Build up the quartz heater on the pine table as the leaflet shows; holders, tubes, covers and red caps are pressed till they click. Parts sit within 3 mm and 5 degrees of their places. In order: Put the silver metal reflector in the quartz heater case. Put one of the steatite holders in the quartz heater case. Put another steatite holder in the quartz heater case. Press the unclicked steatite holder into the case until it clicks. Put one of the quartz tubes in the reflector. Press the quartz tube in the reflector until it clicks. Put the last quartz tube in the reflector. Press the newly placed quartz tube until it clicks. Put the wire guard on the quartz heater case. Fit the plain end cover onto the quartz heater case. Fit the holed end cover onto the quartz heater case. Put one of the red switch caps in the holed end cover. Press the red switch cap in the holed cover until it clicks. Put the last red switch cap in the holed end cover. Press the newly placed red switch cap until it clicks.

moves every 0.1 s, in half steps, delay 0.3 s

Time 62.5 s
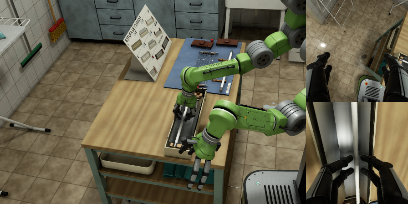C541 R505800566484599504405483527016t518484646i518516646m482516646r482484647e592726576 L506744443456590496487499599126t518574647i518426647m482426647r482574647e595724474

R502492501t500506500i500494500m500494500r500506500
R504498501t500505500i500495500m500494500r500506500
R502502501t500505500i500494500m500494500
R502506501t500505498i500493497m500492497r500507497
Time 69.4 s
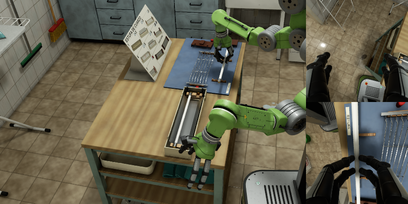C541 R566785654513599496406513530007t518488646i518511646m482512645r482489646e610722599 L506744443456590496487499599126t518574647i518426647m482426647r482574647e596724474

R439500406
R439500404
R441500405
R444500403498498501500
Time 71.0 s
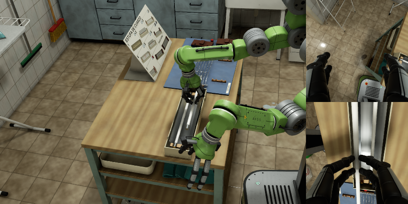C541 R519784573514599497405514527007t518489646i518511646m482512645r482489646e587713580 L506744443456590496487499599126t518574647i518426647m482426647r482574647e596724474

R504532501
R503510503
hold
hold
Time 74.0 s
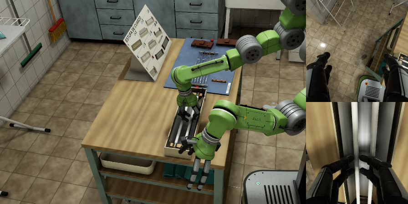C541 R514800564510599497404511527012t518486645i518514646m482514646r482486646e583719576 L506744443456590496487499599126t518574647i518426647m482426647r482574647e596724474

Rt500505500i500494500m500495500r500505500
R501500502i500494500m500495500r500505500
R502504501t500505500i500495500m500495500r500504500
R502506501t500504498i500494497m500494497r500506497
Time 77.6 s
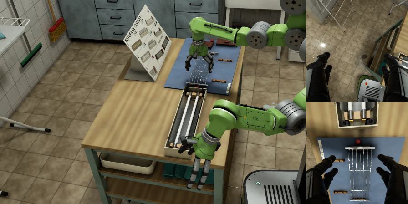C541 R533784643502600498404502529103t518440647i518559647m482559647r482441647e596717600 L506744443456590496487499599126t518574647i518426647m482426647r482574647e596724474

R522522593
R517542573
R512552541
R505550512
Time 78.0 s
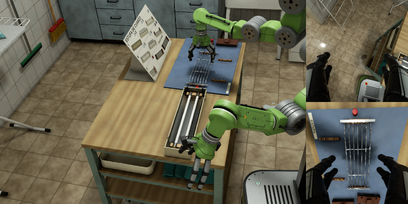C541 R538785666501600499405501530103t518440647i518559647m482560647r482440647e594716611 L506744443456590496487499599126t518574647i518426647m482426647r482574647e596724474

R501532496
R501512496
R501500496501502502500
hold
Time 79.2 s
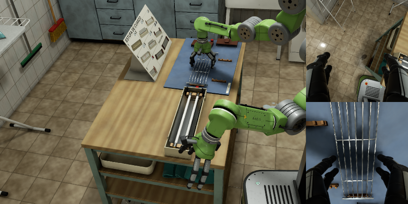C541 R540802673500600500405500531098t518443647i518557647m482556647r482444647e591720618 L506744443456590496487499599126t518574647i518426647m482426647r482574647e596724474

R502500499t500503500i500496500r500499500
Rt500503500i500501500m500501500
R502498499t500501500i500498500m500497500r500504500
Rt500505500i500492500m500491500r500510500
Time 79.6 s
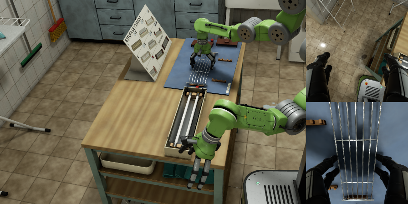C541 R540803673500600500405500530091t518446647i518553647m482553647r482445647e591721618 L506744443456590496487499599126t518574647i518426647m482426647r482574647e596724474

Ri500490500m500489500r500510500
R502494499r500509501
R502472501m500491501
R501446498
R497420489m500492501
R495408472
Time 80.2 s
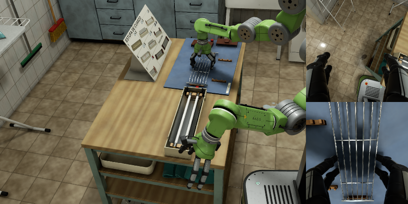C541 R540803673500600500405500530089t518447647i518552647m482551646r482447646e591721618 L506744443456590496487499599126t518574647i518426647m482426647r482574647e596724474

R486424440
R477456411
R472482393
R469492388498498499500
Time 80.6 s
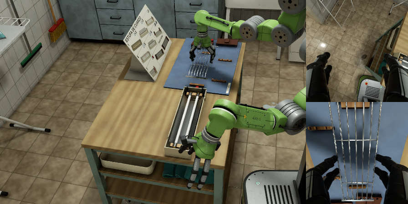C541 R539789670499600501405499530089t518447647i518552647m482551647r482447647e593717615 L506744443456590495487499599126t518574647i518426647m482426647r482574647e596724474

R469498388
R471500388
R471500388
R471498388498498499500
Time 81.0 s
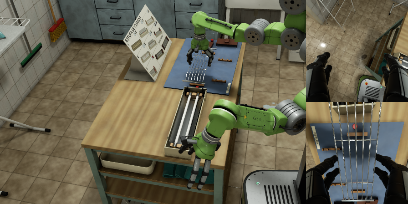C541 R533783650500600501405499530089t518447647i518552647m482551647r482447647e596716603 L506744443456590496487499599126t518574647i518426647m482426647r482574647e596724474

R471498388
R471500388
R469498388498498499500
R471500388
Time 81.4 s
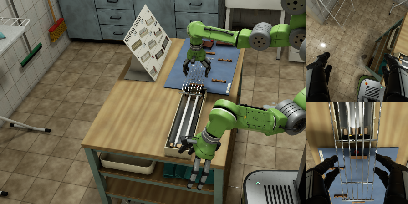C541 R527783626500600501404500529089t518447647i518552647m482551647r482447647e597716594 L506744443456590496487499599126t518574647i518426647m482426647r482574647e596724474

R470498390e483500472
R470498390498498501500e479500471
R470498390e475496470
R472498393e469492469
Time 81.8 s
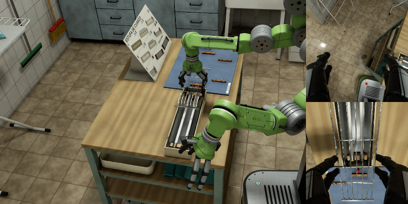C541 R520783602501600501404500528089t518447647i518552647m482551647r482447647e596715588 L506744443456590496487499599126t518574647i518426647m482426647r482574647e596724474

R473506395e465496468 Le498498499
R475516404498498501500
R486534440
R496544478
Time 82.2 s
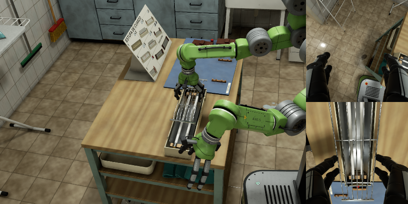C541 R514783579500600501404500527089t518447647i518552647m482551647r482447647e591714581 L506744443456590496487499599126t518574647i518426647m482426647r482574647e595724474

R502532501
R503510505
hold
hold
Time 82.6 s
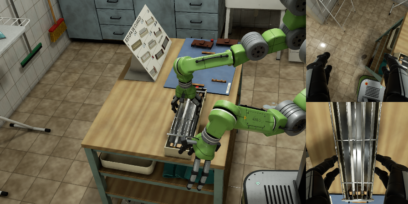C541 R510791565501600500404500526089t518447647i518552647m482551647r482447647e585716576 L506744442456590496487499599126t518574647i518426647m482426647r482574647e596724474

R502498501
hold
R502502501e492488498 Le504490501
R500510500e490490497
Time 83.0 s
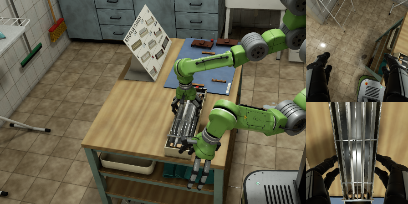C541 R510791565500600500404500526089t518447647i518552647m482551647r482447647e586716576 L506744443456590496487499599126t518574647i518426647m482426647r482574647e596724474

R500516500500500500500e490502497 Le500494500
R502518501
R500510500500500500500
R504510501
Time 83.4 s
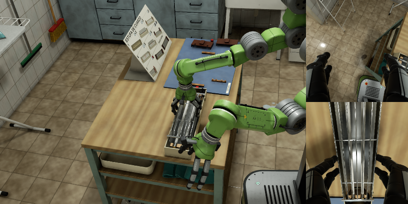C541 R510792565500600500404500526089t518447647i518552647m482551647r482447647e585715576 L506744443456590496487499599126t518574647i518426647m482426647r482574647e596722474

R504506501
R502502501
hold
hold
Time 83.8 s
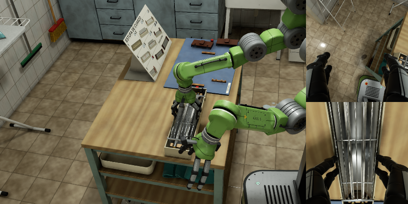C541 R510796565501600500404501526089t518447647i518552647m482551647r482447647e584717576 L506744443456590496487499599126t518574647i518426647m482426647r482574647e596722474

hold
hold
R503498503
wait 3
Rt500503500i500496500m500496500r500504500
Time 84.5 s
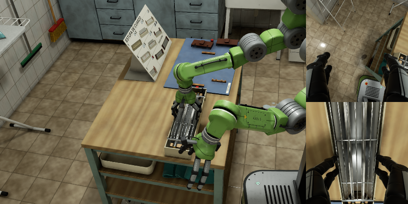C541 R510797565501600500404501526089t518447647i518551647m482551647r482447647e584717576 L506744443456590496487499599126t518574647i518426647m482426647r482574647e596722474

R502496501t500499500i500500501m500500501r500500501
Ri500501500m500501500r500499500
R502496501t500498500i500502500m500501500r500499500
R502494501t500498500i500502500m500502500r500498500
R502490501t500497500i500503500m500503500r500497500
R503478503t500495500i500506500m500507500r500494500
R506466508t500506500i500497500m500499499r500502500
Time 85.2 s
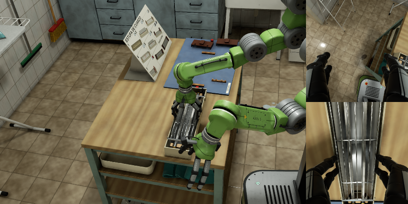C541 R510796565501600500404501526092t518445647i518553647m482553647r482445647e584716576 L506744443456590496487499599126t518574647i518426647m482426647r482574647e596722474

R518468538505500497500t500513500i500490500m500492499r500509500
R534478572509500496500t500515500r500511500
R545490593514500496500i500489500m500488500r500511500
R547496600514502496500i500488500m500488500r500511500
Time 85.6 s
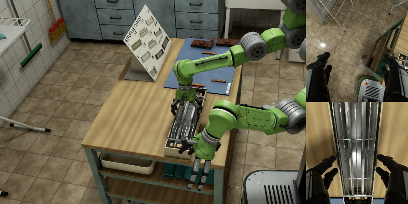C541 R510792566500600500404500526099t518442647i518557647m482557647r482441647e585715577 L506744443456590496487499599126t518574647i518426647m482426647r482574647e596722474

R548500603514502494500i500488500m500488500r500511500
R548500605514500494500t500503500i500488500m500488500r500511500
R548500605516500494500t500506500i500488500m500488500r500512500
R548500603516502496500t500510500i500489500m500488500r500512500
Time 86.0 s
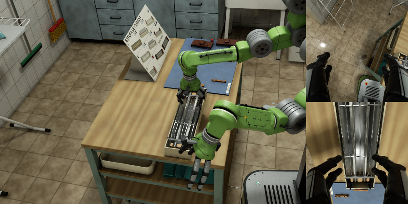C541 R519789587503600509404501527068t518457647i518541647m482541647r482456647e595715582 L506744443456590496487498599126t518574647i518426647m482426647r482574647e596722474

R548502603516502496500t500512500i500494500m500495500r500511500
R548500605516500494500t500512500i500496500m500496500r500506500
R548500605516500494500t500502499i500495499m500496499r500504499
R548500603516500496500t500504499i500490498m500489498r500510498
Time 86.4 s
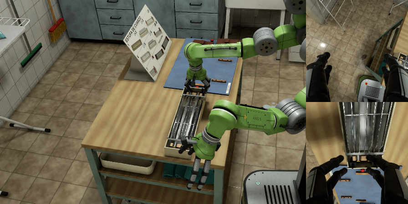C541 R529789609507598519404501528047t518464647i518527647m482528647r482470647e601717586 L506744443456590496487498599126t518574647i518426647m482426647r482574647e596722474

R548502603516502496500t500501500i500499500m500499500r500502500
R548500605516502496500t500506499i500497499m500497499r500505499
R546500604516500496500t500502501i500505501m500505501r500496501
R546502602516500494500m500503501
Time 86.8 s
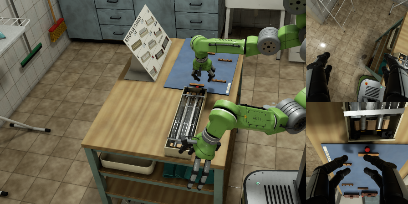C541 R538789629510596528404502528035t518471646i518522646m482523646r482476646e605719588 L506744443456590496487499599126t518574647i518426647m482426647r482574647e596722474

R546500602516500494500t500500501
R548500603516500496500r500498500
R548500605518500497500
R546500604518500497500
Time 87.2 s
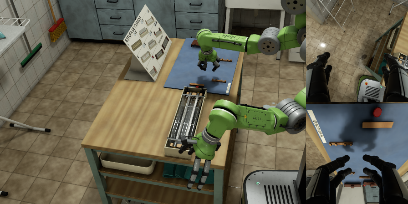C541 R549789654514591538404502529033t518475647i518524646m482524646r482476647e607721593 L506744443456590496487499599126t518574647i518426647m482426647r482574647e596722474

R546500604516500496500
R546500604516500496500
R548500605518500497500
R548500603518500497500
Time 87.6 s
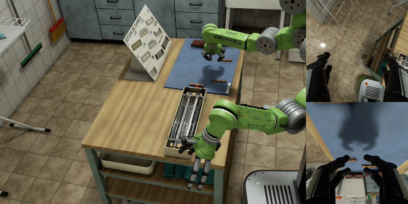C541 R557789673516587547405502530033t518475647i518525647m482525647r482475647e607723596 L506744443456590496487499599126t518574647i518426647m482426647r482574647e596722474

R546500602516500496500
R546498604516500496500
R546500604516500496500
R546500604517500499500
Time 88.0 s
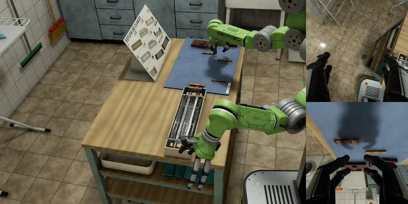C541 R567790696519581555405502531033t518475647i518525647m482525647r482475647e606725604 L506744443456590496487499599126t518574647i518426647m482426647r482574647e596722474

R546498602517500499500
R544500597516500496500
R532512573511500497500
R519522543
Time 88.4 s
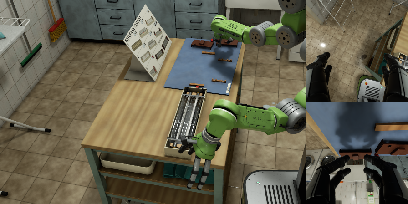C541 R577790718522574563405501531033t518475647i518525647m482525647r482475647e604725615 L506744443456590496487499599126t518574647i518426647m482426647r482574647e596722474

R510516517504498501500
hold
R501498496502500501500
hold
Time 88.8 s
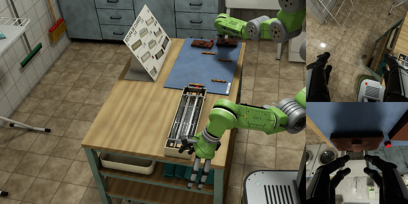C541 R584793734524569568405501532033t518475647i518525647m482525647r482475647e602723627 L506744443456590496487499599126t518574647i518426647m482426647r482574647e596722474

hold
hold
hold
hold
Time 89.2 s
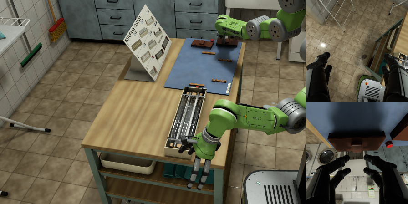C541 R584793735523568569405500532033t518475647i518525647m482525647r482475647e602724627 L506744443456590496487499599126t518574647i518426647m482426647r482574647e596722474

R501498498
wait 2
R499512496500498500500
R500526494500496500500t500504500i500497500m500497500r500503500
R499526496t500506500i500495500m500495500r500505500
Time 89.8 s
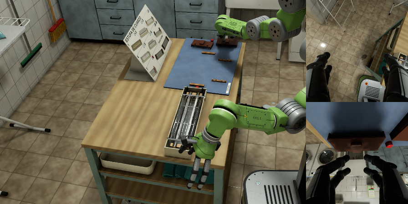C541 R584793735523568569405500532033t518475647i518525647m482525647r482475647e602724627 L506744443456590496487499599126t518574647i518426647m482426647r482574647e596722474

R501514498t500506500i500495500m500495500
R501506498t500506500i500495500m500495500r500505500
R502500499t500500499i500495500m500495500r500505500
Rt500502499i500498499m500498499r500501499
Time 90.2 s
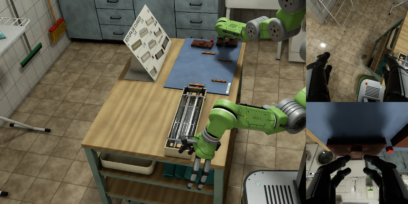C541 R584798734522568570405500530026t518479647i518522647m482522647r482478647e602725627 L506744443456590496487499599126t518574647i518426647m482426647r482574647e596722474

Rt500505498i500493497m500495498r500505498
R502500499t500510497i500489496m500491496r500509496
Rt500511496i500486495m500489496r500511496
hold
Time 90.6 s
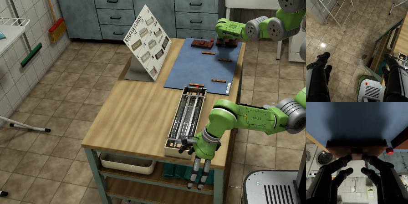C541 R584798734522568570405500530023t518480647i518520647m482517647r482482646e602725628 L506744443456590496487499599126t518574647i518426647m482426647r482574647e596722474

Rr500504499
R501496498t500510497
R501474498m500499500
R499448496502498501500
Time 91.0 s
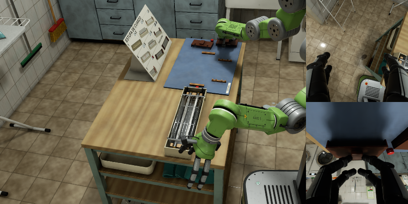C541 R584799734522568570405500530021t518482646i518519646m482507642r482492642e602725628 L506744443456590496487499599126t518574647i518426647m482426647r482574647e596722474

R487422486502492501500
R471416469500486500500
R447436450500476500500
R429468435500466500500
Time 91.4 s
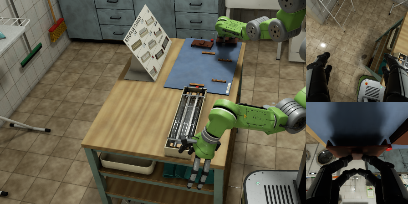C541 R583792734521568570404500529021t518482647i518519646m482507643r482492643e604724623 L506744443456590495487499599126t518574647i518426647m482426647r482574647e596722474

R418488427500462500500
R416496429500460500500
R416500429500460500500
R414500428500460500500
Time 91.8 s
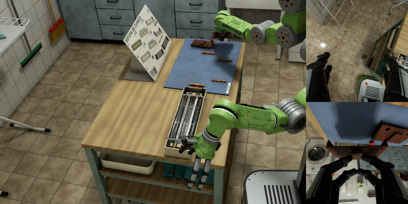C541 R573781725509568572401500513021t518482647i518519646m482507643r482492643e606725614 L506744443456590495487499599126t518574647i518426647m482426647r482574647e596722474

R415500426500458500500
R417498427499458502500
R417500425499458502500
R417498425499458502500
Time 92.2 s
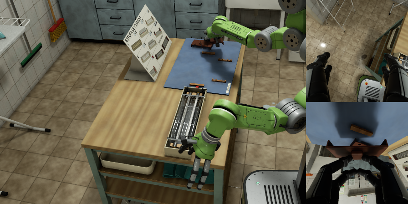C541 R552781707486568572402501480021t518482647i518519646m482507643r482492643e609727602 L506744443456590496487499599126t518574647i518426647m482426647r482574647e596722474

R418500423499458502500
R418498421499458502500
R423500418500456500500
R426500415500456500500
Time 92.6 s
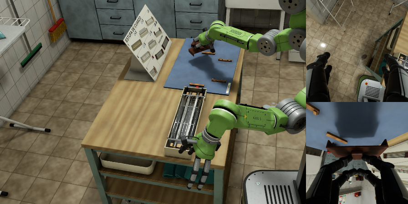C541 R536781693468568565410500456021t518482647i518519646m482507643r482492643e610727598 L506744443456590496487499599126t518574647i518426647m482426647r482574647e596722474

R429498414499456502500
R433498411499454502500
R438498408499454502500
R441500405499454502500
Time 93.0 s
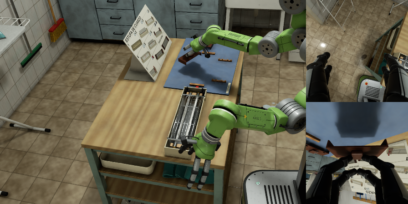C541 R517781674448568551431501428021t518482647i518519646m482507643r482492643e609727594 L506744443456590496487499599126t518574647i518426647m482426647r482574647e596722474

R446500402498454499500
R451498399498452499500
R458498397499452502500
R465500395499454502500
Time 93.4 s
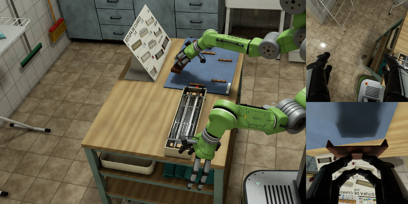C541 R505781656435568534454500411021t518482647i518519646m482507643r482492643e609727592 L506744443456590496487499599126t518574647i518426647m482426647r482574647e596722474

R472500391498454499500
R477498390498452499500
R481498389498454501500
R487500389499454502500
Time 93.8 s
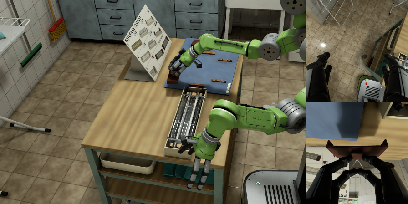C541 R495781634428568511485501401021t518482647i518519646m482507643r482492643e608728591 L506744443456590496487499599126t518574647i518426647m482426647r482574647e596722474

R492500388500454500500
R496500389498456499500
R500498388498456499500
R504498387498456499500
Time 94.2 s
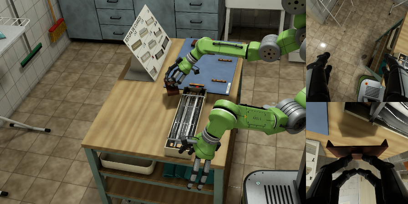C541 R491781610428568487518500402021t518482647i518519646m482507643r482492643e607729589 L506744443456590496487499599126t518574647i518426647m482426647r482574647e596722474

R506498388498458499500
R508500388498458499500e480492490
R510500389498458501500
R513500387498458499500
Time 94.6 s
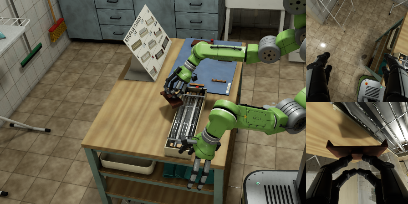C541 R491781585436569465548500412021t518482647i518519646m482507643r482492643e605729587 L506744443456590496487499599126t518574647i518426647m482426647r482574647e596722474

R513500387500460500500
R513498387500460500500
R513498387498458499500
R510498389498458499500
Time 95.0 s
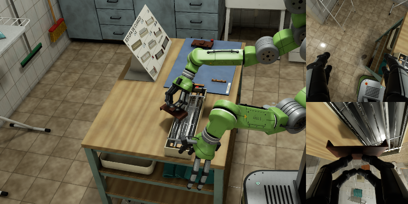C541 R493781558451568446574500433021t518482647i518519646m482507643r482492643e600728584 L506744443456590496487499599126t518574647i518426647m482426647r482574647e596722474

R510500389500460500500
R509502393500462500500
R509516424498472499500
R504530462500486500500
